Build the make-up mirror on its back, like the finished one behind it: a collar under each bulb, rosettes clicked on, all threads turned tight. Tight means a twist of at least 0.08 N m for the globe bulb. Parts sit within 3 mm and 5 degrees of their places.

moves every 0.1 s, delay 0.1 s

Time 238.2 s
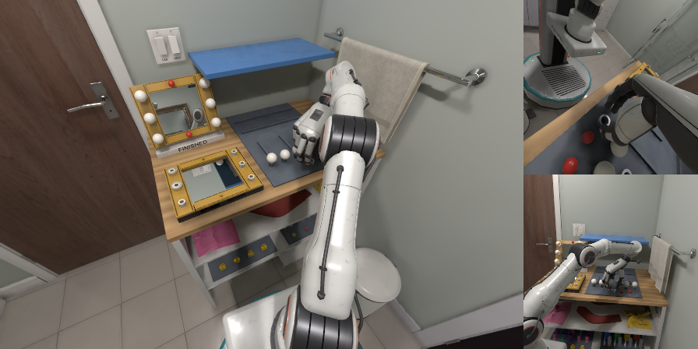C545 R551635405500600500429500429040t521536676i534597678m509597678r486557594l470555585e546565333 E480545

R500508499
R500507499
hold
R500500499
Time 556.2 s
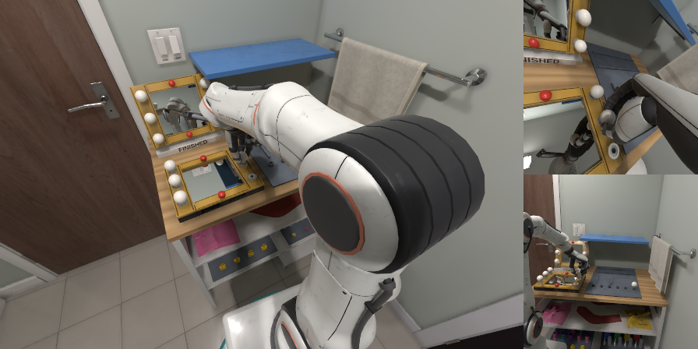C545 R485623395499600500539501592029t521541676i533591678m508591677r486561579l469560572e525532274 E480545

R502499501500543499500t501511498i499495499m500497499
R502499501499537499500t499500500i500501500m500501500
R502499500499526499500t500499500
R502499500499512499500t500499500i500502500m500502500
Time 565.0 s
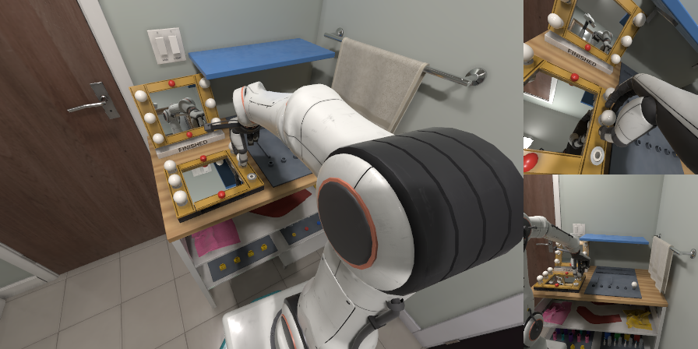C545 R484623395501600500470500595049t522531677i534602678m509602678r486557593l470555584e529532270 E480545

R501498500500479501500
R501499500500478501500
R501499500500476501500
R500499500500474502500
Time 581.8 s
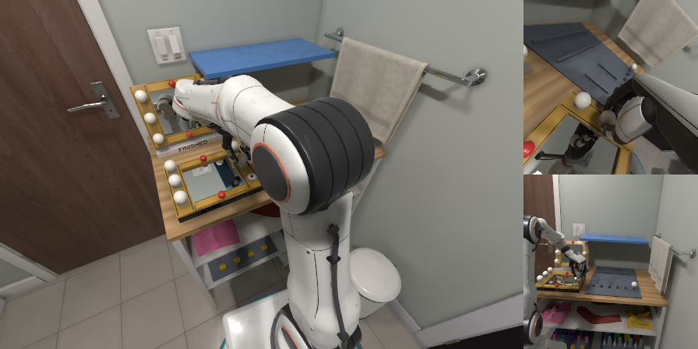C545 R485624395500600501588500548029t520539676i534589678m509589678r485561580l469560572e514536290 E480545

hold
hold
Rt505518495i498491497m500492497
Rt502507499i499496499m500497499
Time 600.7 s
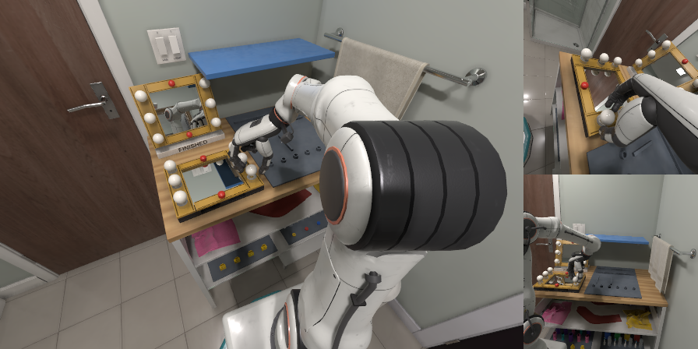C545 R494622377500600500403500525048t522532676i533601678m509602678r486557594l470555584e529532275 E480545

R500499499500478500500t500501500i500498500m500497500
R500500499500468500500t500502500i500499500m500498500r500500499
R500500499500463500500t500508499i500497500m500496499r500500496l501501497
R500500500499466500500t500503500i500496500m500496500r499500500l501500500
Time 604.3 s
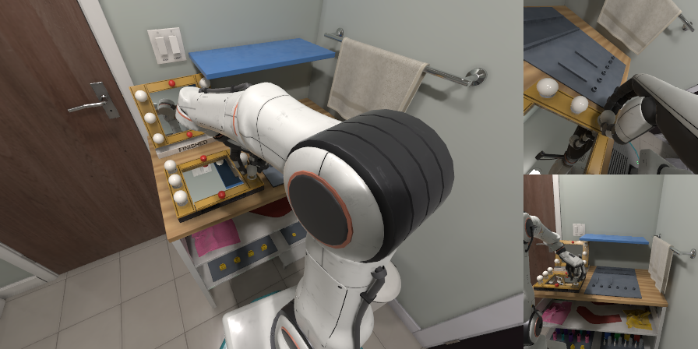C545 R494623377500600501595500532029t522540676i533590677m509590677r486560579l469560572e521533278 E480545

R502499500498533500500t501500500i500501500m500501500
R502499500499518500500t501499500i500502500m500501500
R501499499499507500500t501499500m500502500
Rt501499500i500503501m500503500
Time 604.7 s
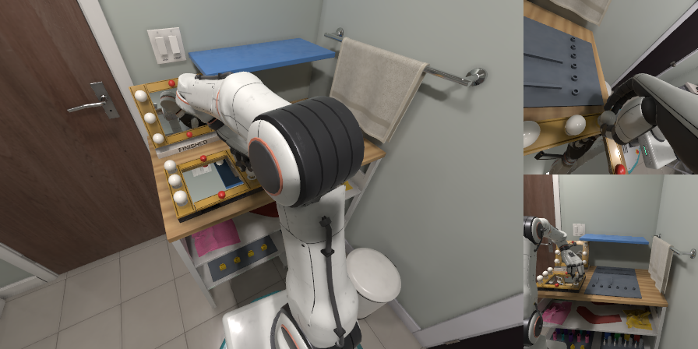C545 R494623377500600501598500481033t521537676i533591677m509592678r486560579l469560572e514537292 E480545

R501500499t501495500i500507501m500507500r500499502l500499502
Rt500492500i500508500m500508500r500499505l501497504
Rt500495500i500506500r500499505l501497508
Rt500499500i500503500r500498509l501499504
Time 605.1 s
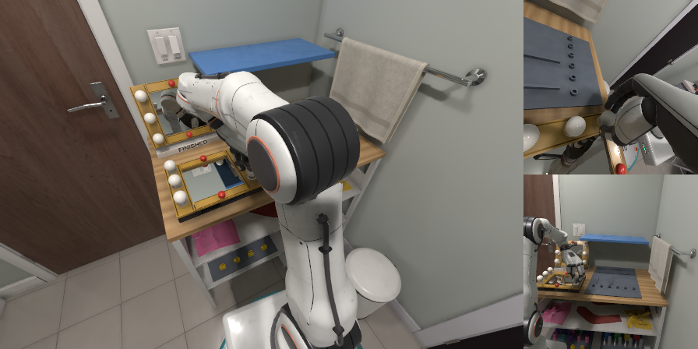C545 R494623377500600500598500480045t522533676i533598678m509599678r486559582l469558574e514537292 E480545

R501500499500497500500t500501500l500500502
R501500499500485500500r500499507l500500502
R500499499500471500500i500501500r500500503
R500498499500458501500r500500503l500500502
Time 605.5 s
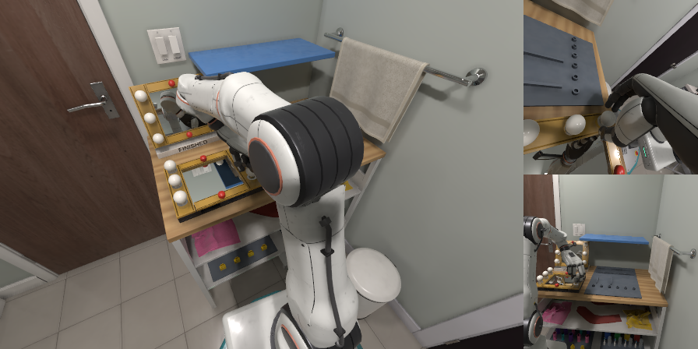C545 R495623377500600500600500496048t522531676i533601678m509601678r486557592l469557580e516535287 E480545

R501498499500450501500l500500502
R501498499501448501500l501500502
R500499498501448501500
R500499498501451501500l501499501
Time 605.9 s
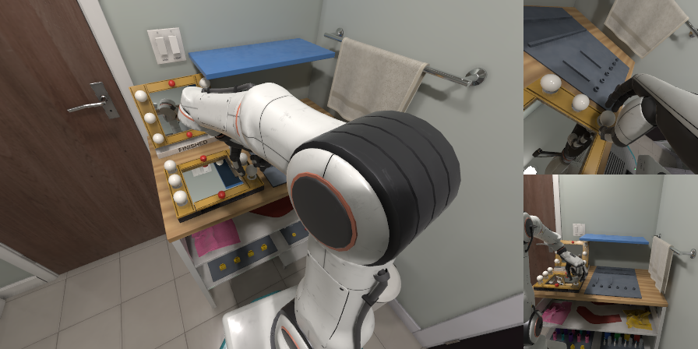C545 R494623377500600499583501556049t522531676i533602678m509601678r486557594l469557582e526532272 E480545

R500498499501454501500l500499501
R500498499501461501500l500499501
R501498499502469501500l500499501
R501499500502475502500
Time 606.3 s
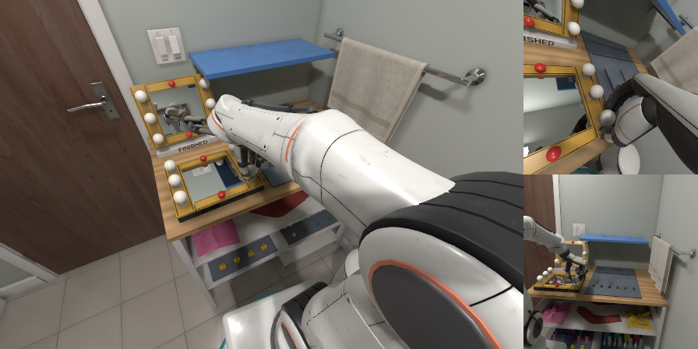C545 R494623377501600498528502596049t522531676i533602678m509601678r486557594l469556584e535533256 E480545

R501499500501477502500
R501499500501477501500
R501499500501478501500
R501499500500479501500
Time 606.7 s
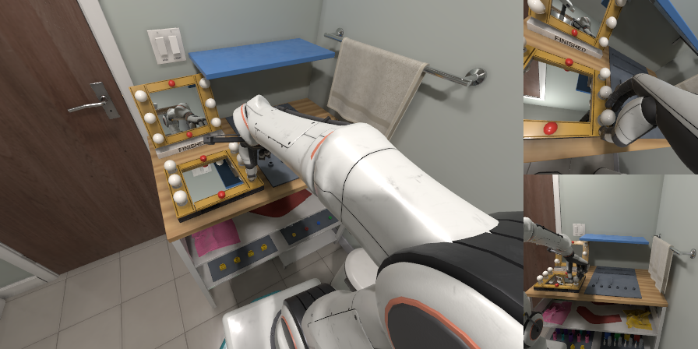C545 R494623377501600499491501600049t522531676i533602678m509601678r486557594l469555584e535533251 E480545

R501499500500480501500
R501499500500480501500
R501499500500479501500
R500499501500478501500
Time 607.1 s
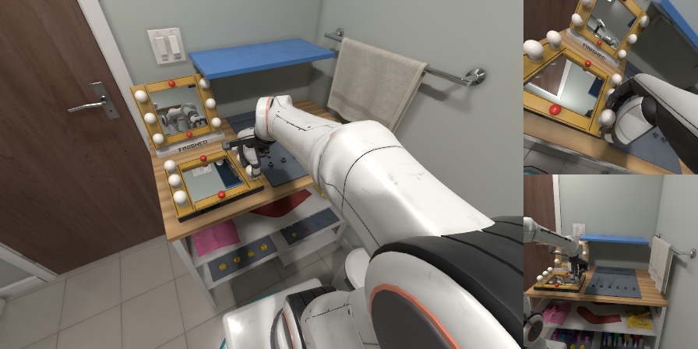C545 R494623377501600499460501592049t522531676i533602678m509601678r486557594l469555584e533533251 E480545

R500499500500477501500
R501499500500476501500
R500499500500476502500
R500499501499474502500
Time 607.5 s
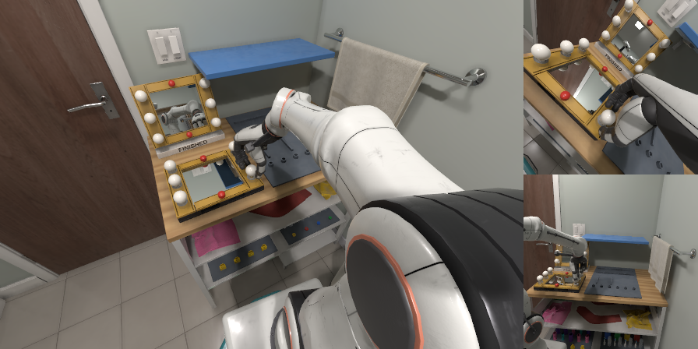C545 R494623377501600501431500572049t522531676i533602678m509601678r486557594l469555584e531532257 E480545

R500500500499469501500
R501500500499465500500
R501500500499461500500
R501500500498457501500t500506500i500498500m500498500r500500498l501501499
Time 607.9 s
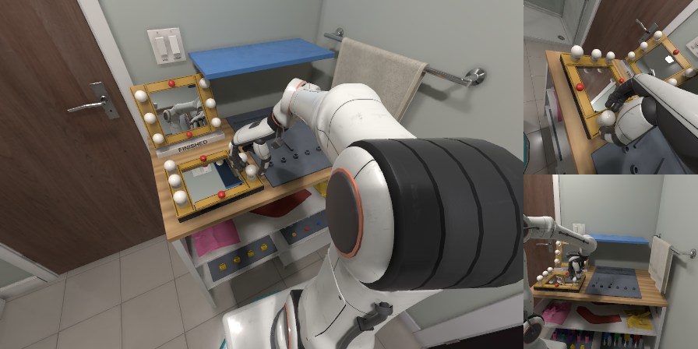C545 R494623377501600501403500526049t522531676i533602678m509601678r486557594l469555584e529532275 E480545

R500500500498456501500t500503500m500497500r499500500l501500500
R500500500498460500500t500507500i500492500m500492500
R500500500498470499500t500510500i500489500m500489500r500500501l500500501
R501500500498485499500t500506500i500493500m500494500
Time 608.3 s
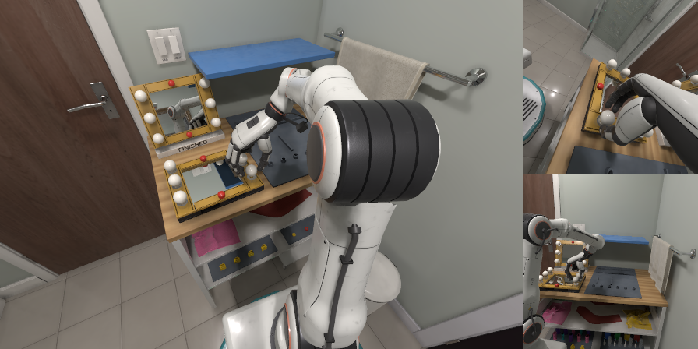C545 R494623377500600502406500465037t522537677i533596678m509596678r485557594l470555584e528536293 E480545

R500500499498500500500t500505498i500501499m500501499r500500498l500500499
R500500499499516500500t500512496i499498498m500498498r500500496l501500496
R500500499499529500500t501520494i499494498m499494497r500500496l501501496
R500499498500538500500t502518495r500500496l501501496
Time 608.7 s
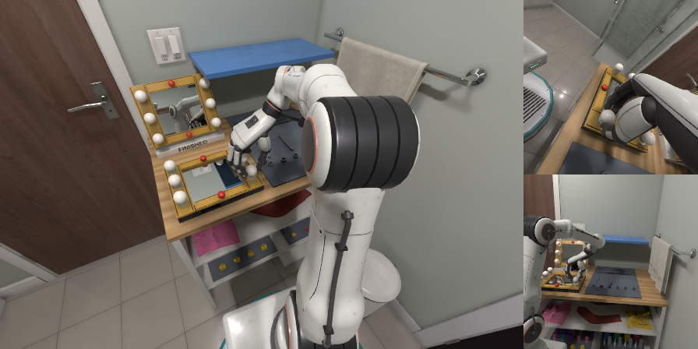C545 R494623377500600500404500473031t521541676i533593677m509592677r486557591l470556582e529535289 E480545

R499499498501544500500t503520495i499492498m500493498r500500496l501501496
R499499498501544500500r500500496
R499499499501541500500m500493498r500501496l500501497
R499499499502537500500r500501496l500501497
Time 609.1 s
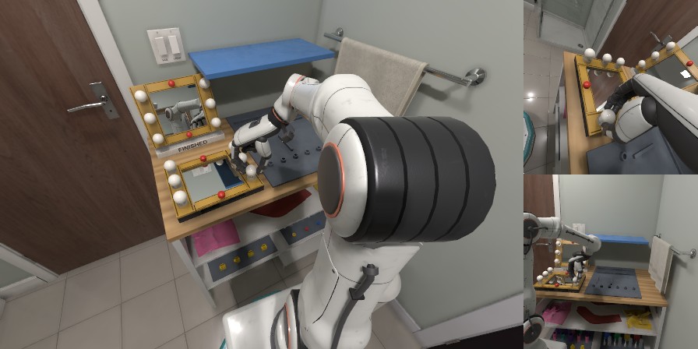C545 R494623377500600498406501535029t521541676i533592677m509591677r486557586l470557577e529532270 E480545

R499499499502532500500r500501496l500501497
R499499499502527500500r500501496l500501497
R499499499501525500500
R499500499501524500500r499502498l500501498
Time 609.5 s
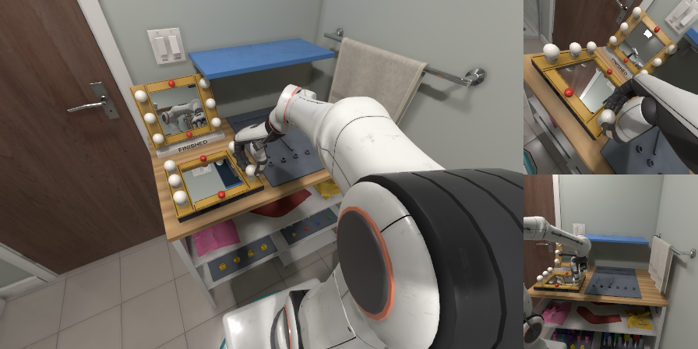C545 R494623377500600499432501574029t521541676i533592677m509591677r486558581l469558573e531532257 E480545

R499500500501523499500
R499500500501522499500
R499500500501521499500r500502499
R499500500501521500500
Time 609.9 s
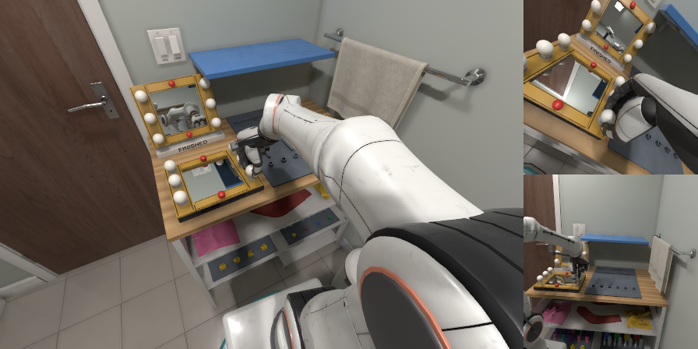C545 R494623377500600499457501590029t521541676i533592677m509591677r486559580l469559572e532533252 E480545

R499500500500520500500
R499500500500521499500
R499500500500523499500
R500500501501523499500
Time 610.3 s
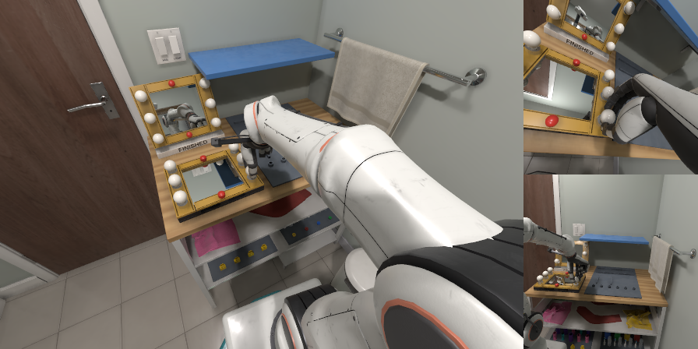C545 R494623377499600499488501599029t521542676i533592677m509591677r486561579l469559572e535533250 E480545

R500500501500523499500
R500499501500524499500
R500499501500531499500
R500499501500540499500
